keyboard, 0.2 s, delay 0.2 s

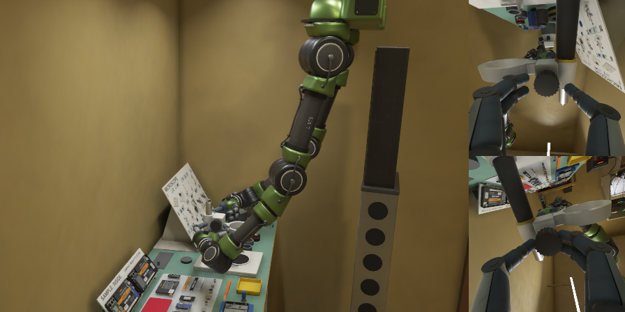R -29 643 1652, -22 0 -98, 96 -16 -21, 32, tips 0 -24 144, 12 25 146, -12 25 146. L -57 642 1530, 22 0 98, -97 -14 22, 56, tips 0 37 145, 12 -35 147, -12 -36 147. Base. Camera 1591, 1 23 97, 100 -3 0

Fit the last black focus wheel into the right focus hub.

R> x14 L> w1
